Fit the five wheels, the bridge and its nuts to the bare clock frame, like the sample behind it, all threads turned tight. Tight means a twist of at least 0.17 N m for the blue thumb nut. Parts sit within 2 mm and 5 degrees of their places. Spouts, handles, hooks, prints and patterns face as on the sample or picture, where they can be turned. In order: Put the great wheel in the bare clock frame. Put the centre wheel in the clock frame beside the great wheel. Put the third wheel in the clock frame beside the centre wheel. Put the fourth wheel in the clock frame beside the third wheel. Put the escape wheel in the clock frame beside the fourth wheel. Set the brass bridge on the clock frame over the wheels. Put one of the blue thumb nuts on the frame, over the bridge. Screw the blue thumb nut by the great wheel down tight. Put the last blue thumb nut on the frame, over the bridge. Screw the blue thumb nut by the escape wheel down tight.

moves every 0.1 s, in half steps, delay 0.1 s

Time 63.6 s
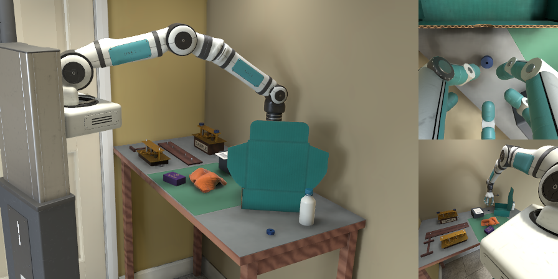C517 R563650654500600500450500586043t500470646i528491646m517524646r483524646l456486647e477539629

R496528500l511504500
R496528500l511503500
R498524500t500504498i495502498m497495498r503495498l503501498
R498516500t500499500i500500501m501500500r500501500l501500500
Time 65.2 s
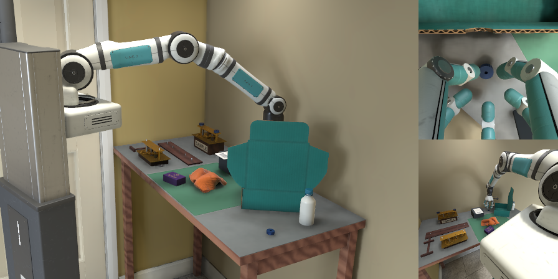C517 R562659654500600500450500586044t500470646i529491647m517524646r482524646l472491646e478545629

R502536500
R500528498
R498514498
hold
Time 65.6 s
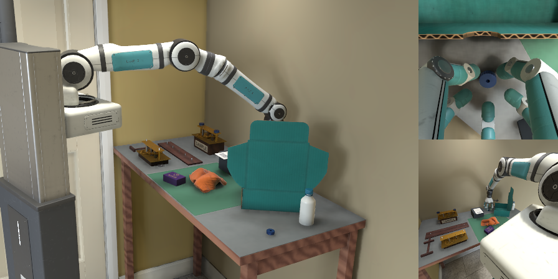C517 R563666654500600500450500586044t500470646i529491647m517524646r482524646l472491646e479551629

hold
hold
R498506500t500501500i498501499m499499500r501500500l501500500
R500514498t500505500i494502499m497496500r503497500l504501500
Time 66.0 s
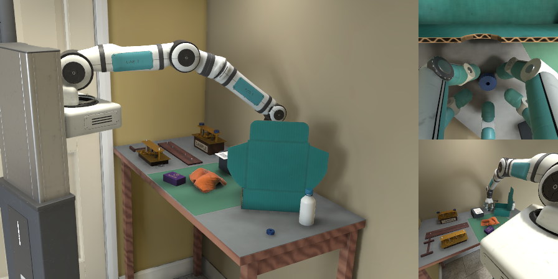C517 R563667654500600500450500586043t500470646i528491647m517524646r482524646l472491646e479551629

R498518498t500508500i491503500m495493500r505494500l507502500
R498516498t500510500i489503500m494491500r506491500l510503500
R498510500t500508500i493502500
Rt500504499i495501498m497495498r503496498l505502498
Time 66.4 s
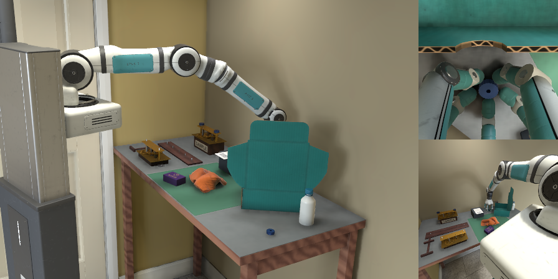C517 R563670654500600500450500586024t500480647i518494647m512516647r488517647l480493647e479554629

Rt500507496i491503495m494492495r505492495l509503495
Rt500507496i490503495m493491494r506492495l509503495
Ri492503496m494492495r505493496
hold
Rm495493496r504494497
R496498500
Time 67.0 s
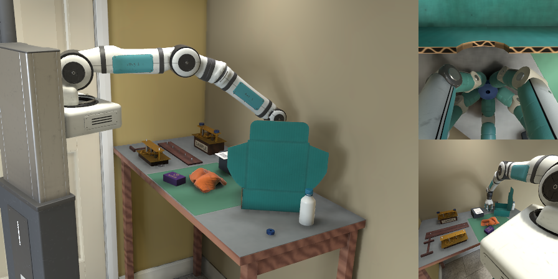C517 R564670654500600500450500586020t500482645i516495645m510514645r489515645l483494645e479555629

R496492500
R496482500
R498470500
R498466500
